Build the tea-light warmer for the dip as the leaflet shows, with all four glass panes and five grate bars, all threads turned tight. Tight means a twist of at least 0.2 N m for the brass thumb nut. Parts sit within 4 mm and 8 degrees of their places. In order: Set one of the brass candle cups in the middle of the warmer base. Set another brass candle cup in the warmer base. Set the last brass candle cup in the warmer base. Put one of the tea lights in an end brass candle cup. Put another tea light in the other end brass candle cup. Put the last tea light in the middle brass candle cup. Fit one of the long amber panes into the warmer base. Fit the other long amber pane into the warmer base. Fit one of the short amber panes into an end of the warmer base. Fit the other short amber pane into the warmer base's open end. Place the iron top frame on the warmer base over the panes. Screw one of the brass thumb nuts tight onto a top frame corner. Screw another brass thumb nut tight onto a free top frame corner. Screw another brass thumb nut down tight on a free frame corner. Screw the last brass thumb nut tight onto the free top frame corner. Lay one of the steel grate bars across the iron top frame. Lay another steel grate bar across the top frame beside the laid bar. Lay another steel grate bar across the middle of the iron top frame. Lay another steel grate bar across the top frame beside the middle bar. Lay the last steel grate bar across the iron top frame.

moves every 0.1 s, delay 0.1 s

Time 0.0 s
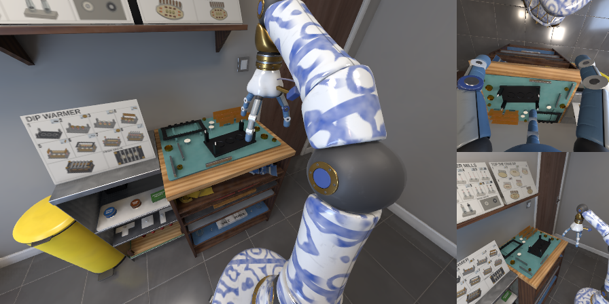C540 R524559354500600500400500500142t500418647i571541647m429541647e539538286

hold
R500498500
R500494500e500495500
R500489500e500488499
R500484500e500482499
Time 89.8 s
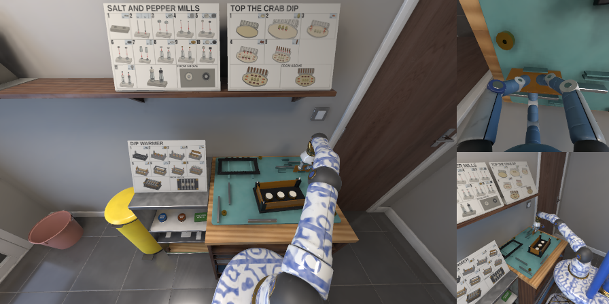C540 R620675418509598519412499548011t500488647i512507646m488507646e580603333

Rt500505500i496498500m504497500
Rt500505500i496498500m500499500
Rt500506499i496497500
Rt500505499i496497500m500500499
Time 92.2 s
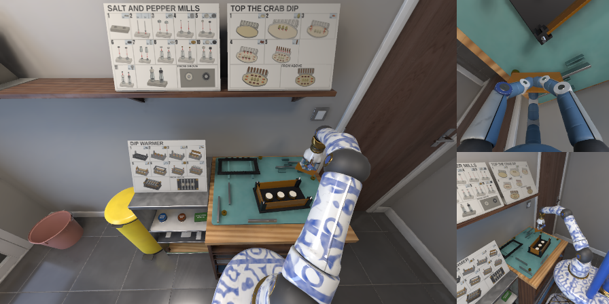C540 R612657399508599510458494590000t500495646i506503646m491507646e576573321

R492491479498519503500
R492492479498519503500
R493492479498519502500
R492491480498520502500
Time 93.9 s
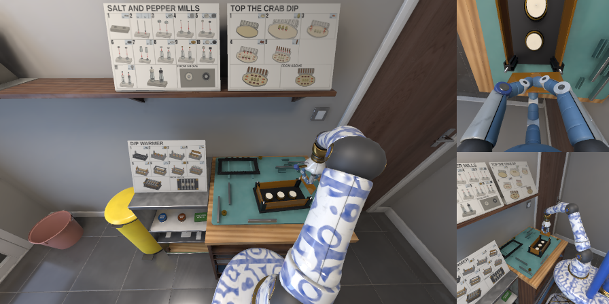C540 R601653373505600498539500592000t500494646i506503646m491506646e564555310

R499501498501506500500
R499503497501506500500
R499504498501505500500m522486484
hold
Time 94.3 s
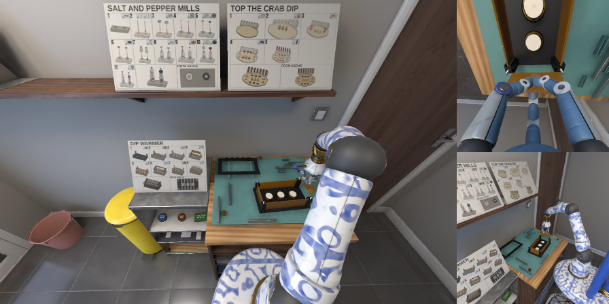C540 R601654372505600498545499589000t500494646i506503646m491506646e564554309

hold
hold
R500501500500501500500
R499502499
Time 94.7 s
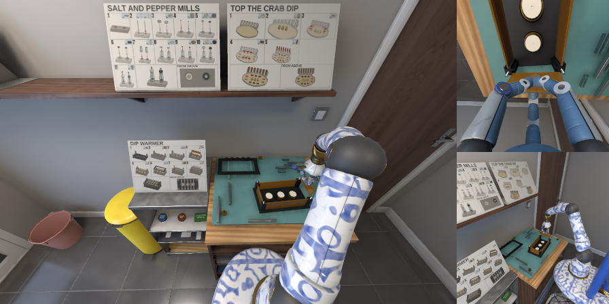C540 R601654372505600499547499588000t500494646i506503646m491506646e563554309

R499503499
R500503499
R501504499
R501504499e505501500
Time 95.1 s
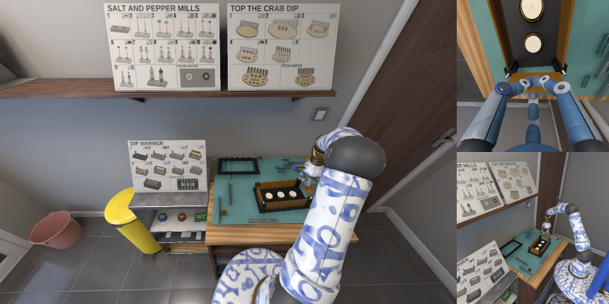C540 R601656372505600499548499588000t500494646i506503646m491506646e564554310

R500505500497500500500
R499506502494500499500
R499509503
R499512502498500500500
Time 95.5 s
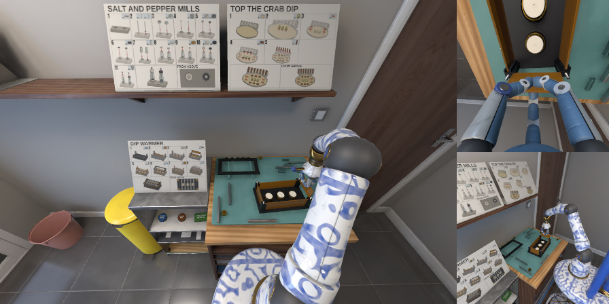C540 R601659372506600494548503588000t500494646i506503646m491506646e565556312

R500516500
R500519501
R500520501499500500500
R500519500
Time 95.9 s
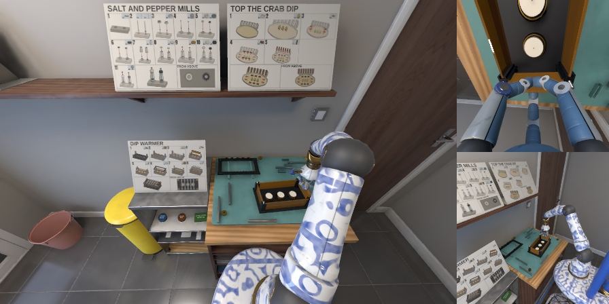C540 R601666372505600492548504588000t500494646i506503646m491506646e566560315

R500514500
R500509500
R500504500
hold
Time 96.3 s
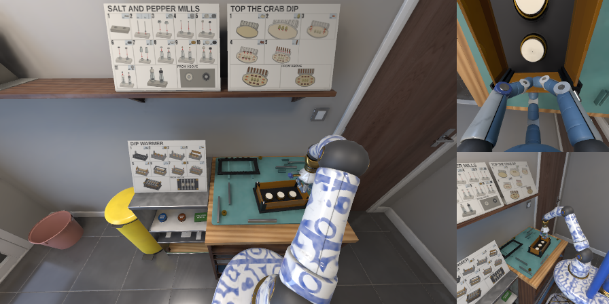C540 R601671373505600492548505588000t500494646i506503646m491506646e567563318

hold
R499500500t500514492i483491488m517489489
Rt500505498i494497497m506496497
R500500500t500499500i501500500m499500500
Rt500499500i501501500m499501500
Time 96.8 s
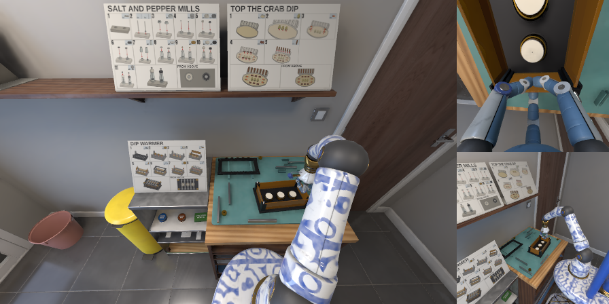C540 R601671373506600492548505588001t500494647i507503646m490507646e567563318

Rt500498499i501501499m499501499
Rt500498499i501501499m499501499
Rt500493500i504503500m496502500
Rt500488500i510506500m489505500
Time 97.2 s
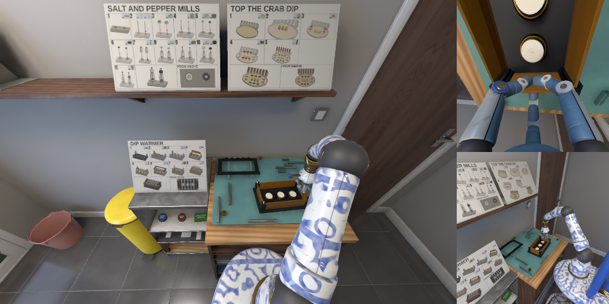C540 R601672373505600492548505588006t500491646i509504646m488508646e567563318

Ri509506501m491504501
Rm495502501
Rm500499501
Rm502498500
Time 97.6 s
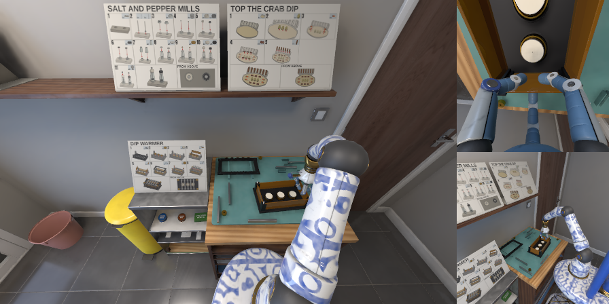C540 R601672373505600492548505588026t500480646i517510646m480512647e567563318

R500499500
R500492500
R500484500
R500475499
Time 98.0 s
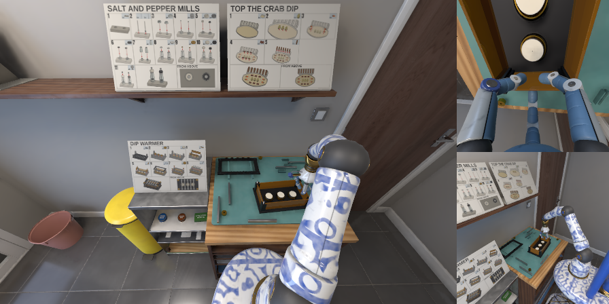C540 R601669372505600492548505588025t500479646i518510646m481510647e567562318

R500469500
R500464500
R500462500
R500470500
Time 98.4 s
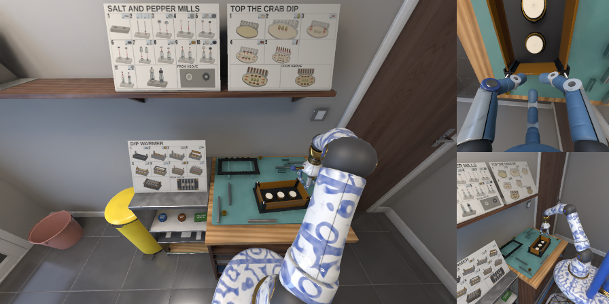C540 R601656372506600492548504588025t500479646i518510646m481510647e565558313

R500479500
R500490500
R500496500
hold
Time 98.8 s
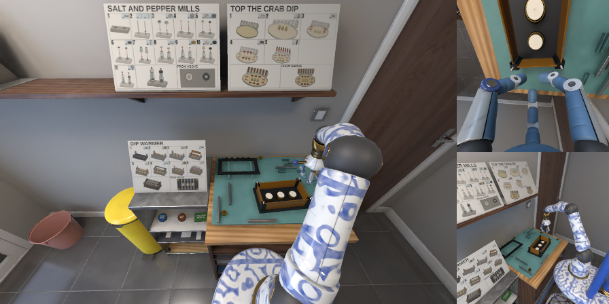C540 R601648372505600492548504588025t500479646i518510646m481510647e563555311

hold
Rt500499500
Rt500491503i508505503m493505503
Rt500472506i525515506m476514506
Rt500452503i542524503m458524503
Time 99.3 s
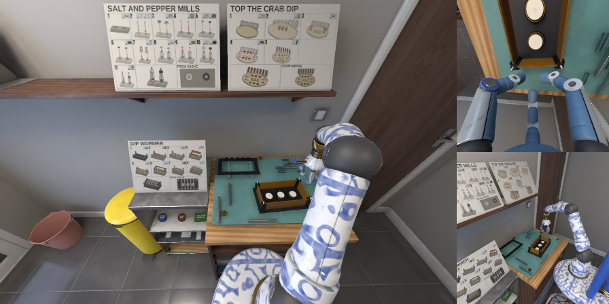C540 R601648372505600492548505588034t500474648i521512648m478512648e563555311

Rt500451498i544526497m456526497
Ri532518494m468519494
Rt500482495
hold
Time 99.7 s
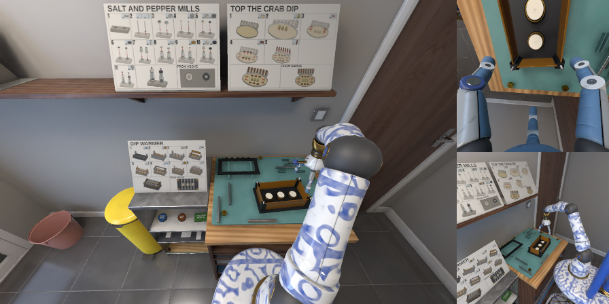C540 R601648372505600492548505588142t500421648i569540647m431540648e563555311

Rm498501499
Rt500500499
R499499500t500506500i498499500m502499500
R495494502500502500500t500514500i493496500m507496500
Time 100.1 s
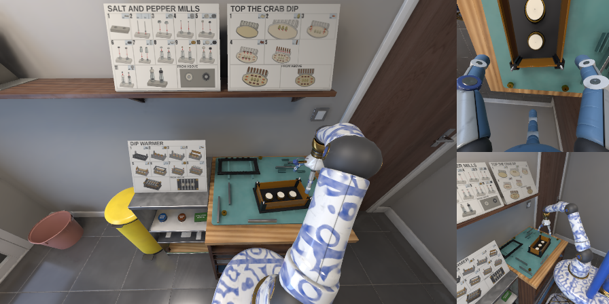C540 R601648372505600492548505588142t500418646i571541647m429541647e563555311

R488489506501503500500t500513500i489494500m510494500
R475495513503507500500t500510500i490495500m509494500
R462504518505511501500t500506500i490495499m509495499
R454511522505512502500t500504500i490494499m509495499
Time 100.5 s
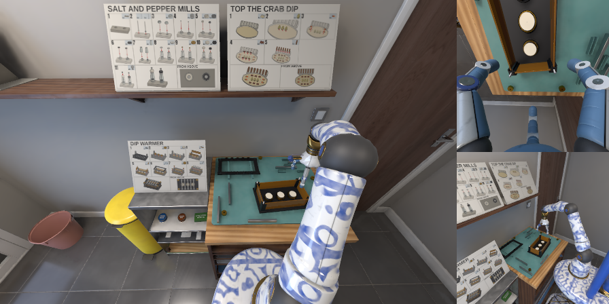C540 R593646377505600494555502584120t500433646i559534647m440535647e560554311

R452512523505512502500t500504500i490494500m509495500
R453513523505513502500t500505500i489493500m510494500
R454513522505513502500t500507500i489493500m511494500
R453513522506513503500t500508500i489494500m510494500
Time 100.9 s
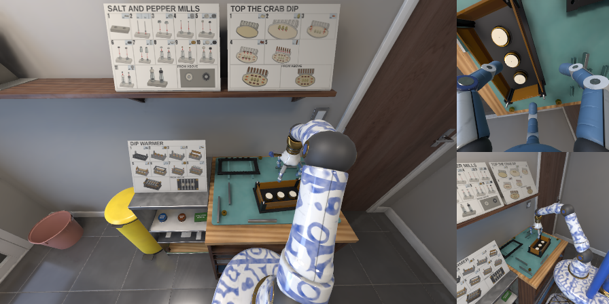C540 R573652386502600501569498572098t500439647i547527646m451528647e553554314

R453512523506512503500t500508500i489494495m510494498
R454512522505512503500t500508500i489494491m510494494
R453513522505513503500t500508500i489494487m510494490
R453513523505513503500t500509500i495497493m511494488
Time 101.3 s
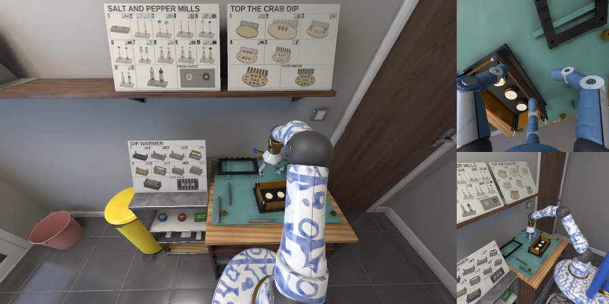C540 R554657396499600508582496558070t500449647i533519640m465521643e545557319

R453512523505512504500t500511494i497498495m504498494
R454512522505512504500t500512491i498499498m504498496
R454512522505512504500t500511488m502499498
R452513523505513504500t500509494i497498498m503498497
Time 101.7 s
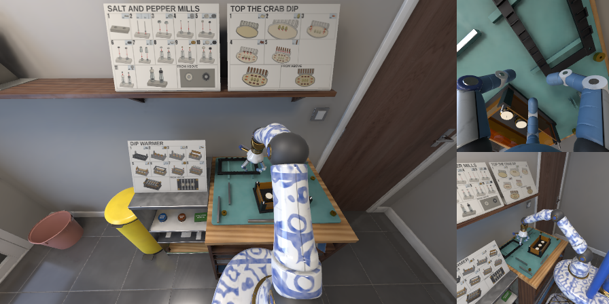C540 R533662407497599514591497541051t500463640i528516633m472516634e536562325

R454513523505512504500t500507501i492495496m508495496
R453513523505512505500t500498501i500499500m500499500
R454513522505512505500t500501497i501501501m499500501
R453513523505512505500t500502495i497499499m503498499
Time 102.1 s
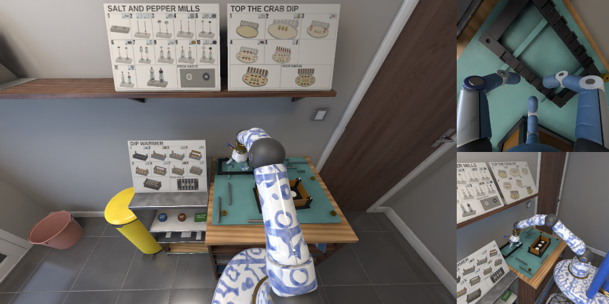C540 R513668417494598521597501523041t500468637i524513631m476513631e526570330

R454513522504512505500t500502497i502501501m498501501
R457513521504511505500t500500499
R462515519504510505500
R475516513503507504500
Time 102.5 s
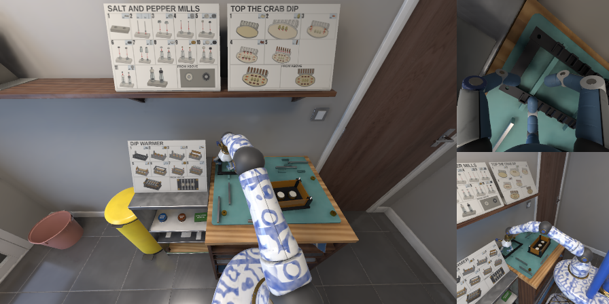C540 R495674426492596527600507507043t500470633i525514632m475514632e515581335

R488517507
R497510503
R499504500501500500500
hold
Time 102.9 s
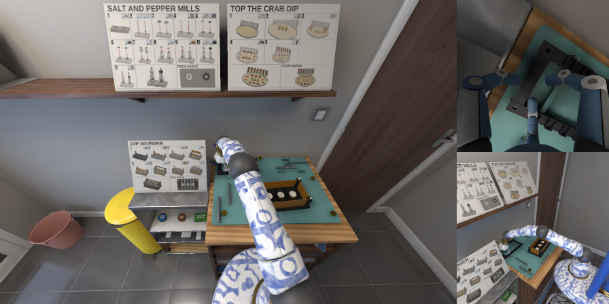C540 R489679429491595530600509502044t500469633i526515633m474515633e511589337

hold
R501505502495500498500t500501500
R502510503489500497500i497499499m503499499
R502514503489500497500i499500500m501500500
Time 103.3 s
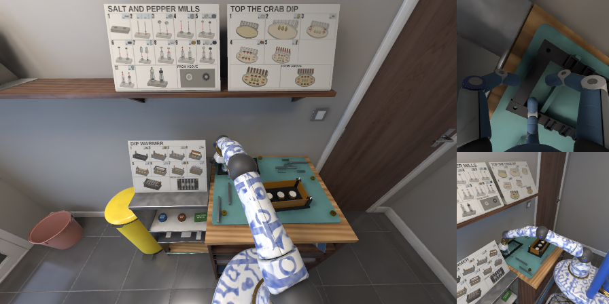C540 R489680430493596525600507501044t500470633i526515633m474514633e511591338

R503515501493500497500m499501500
R502514500i501501500
R501515500
R501509500m496502502
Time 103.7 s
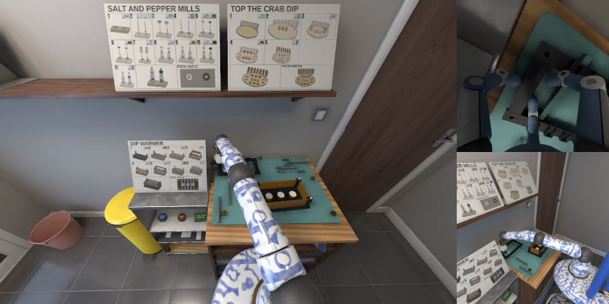C540 R490685430496599516600504501040t500470633i524515632m477514632e512607342

R501508500m495502502
Ri503500501m493501502
Ri504500502m493501502
R501506500m492501502
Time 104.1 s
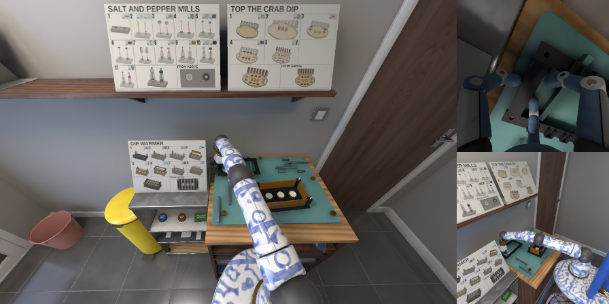C540 R490686430497599516600503501040t500470633i523515631m478515632e511608342

R501501500i505500502m491501502
R501495500
R500489501i506501502m490501502
R500486501
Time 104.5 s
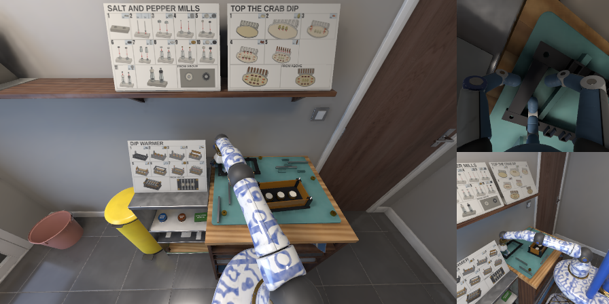C540 R490684429496599516600504501044t500470633i526514633m472515633e511606342

R500490500i499500500m500501500
Ri498500499m505500499
hold
Rm504499499
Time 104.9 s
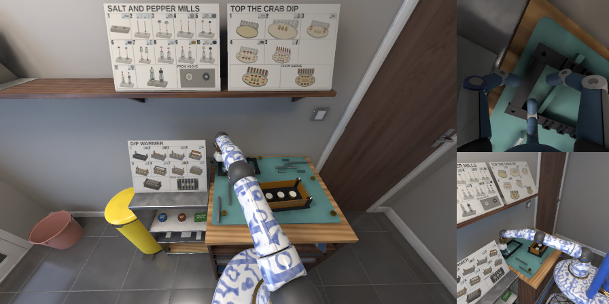C540 R490681430496598517600504501045t500471633i527515633m472516633e512603341

R501501500i499500500
R501505498
R500509497499500501500
R500510497
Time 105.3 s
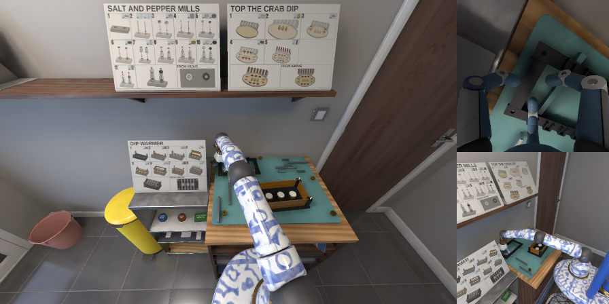C540 R490683429495599516600505501044t500470633i526515633m474515633e512603342

R501512498
R500511499
R499511500
R500511500m497500501
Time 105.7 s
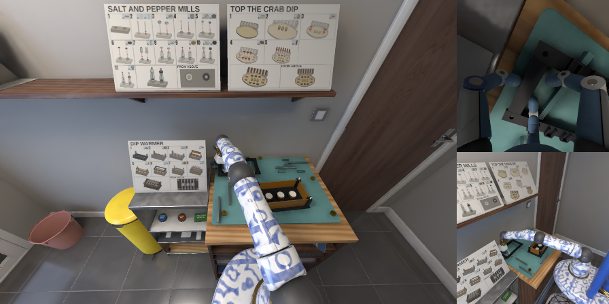C540 R490685429495599516600505501041t500470633i525515632m477515632e512605342

Rm495500502
Ri504500501m493500502
Rm492500502
R499507500i505500501m491500502
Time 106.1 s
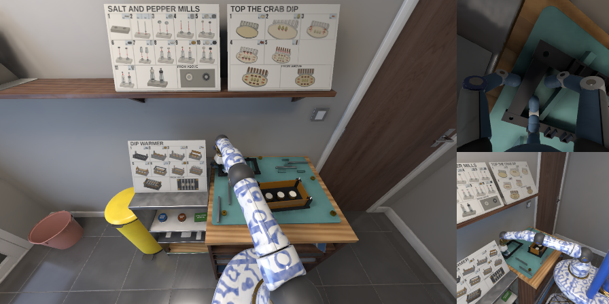C540 R490686429496599515600504501039t500470633i523515632m479515631e512607342

R499502500m490500503
R499495500i506500502m489500503
R499489501m488500503
R500486501i506500502
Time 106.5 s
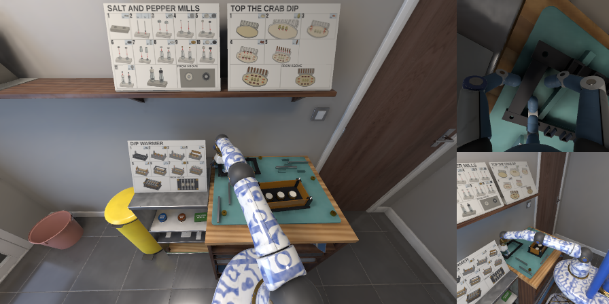C540 R490684428496599515600504501043t500470633i526515633m474514633e512605342

R500490501i501500500m496501500
Ri498500499m504501498
Rm506500498
Rm506500499
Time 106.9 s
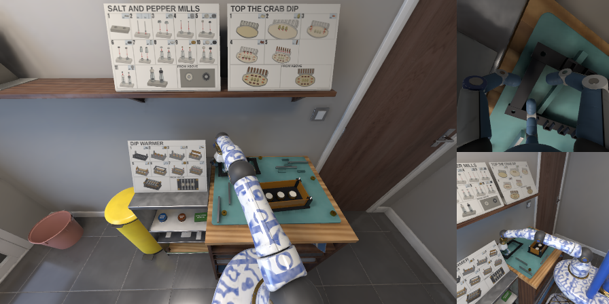C540 R490681428495599516600505501047t500470633i528515633m469515633e512602341

R500500500
R500504499i499500500
R499508498
R499510498501500500500
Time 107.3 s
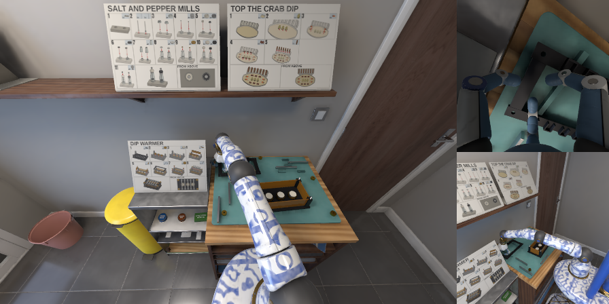C540 R490683428495599516600505501044t500470633i527515633m474515633e512602341

R500511499
R501510500
R501511500
Rm497501501
